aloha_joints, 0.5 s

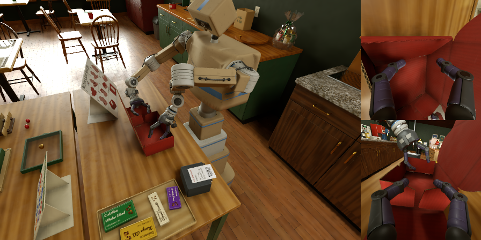R joints 52 29 -72 52 -44 61 104, 425 -83 89, -4 100 -5, 99 4 10, 51, tips 0 -33 146, 0 35 147. L joints 104 -8 -129 113 -72 -32 39, 417 126 73, 60 10 -80, 79 6 60, 65, tips 0 41 146, 0 -41 147. Torso joints 500. Base. Camera 624 819 825, -34 -67 -66, -90 44 2
[1.817, -0.142, -2.249, 1.977, -1.263, -0.564, 0.682, 0.52, 0.000, 0.041, 0.146, 0.000, -0.041, 0.147, 0.901, 0.498, -1.248, 0.911, -0.764, 1.065, 1.808, 0.41, 0.000, -0.033, 0.146, 0.000, 0.035, 0.147, 0.500, 0.000, 0.000, 0.000]

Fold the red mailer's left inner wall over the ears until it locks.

[1.817, -0.141, -2.249, 1.975, -1.261, -0.564, 0.679, 0.53, 0.000, 0.041, 0.146, 0.000, -0.043, 0.147, 0.930, 0.443, -1.310, 0.790, -0.777, 1.126, 1.861, 0.44, 0.000, -0.038, 0.146, 0.000, 0.035, 0.147, 0.499, 0.000, 0.000, 0.000]
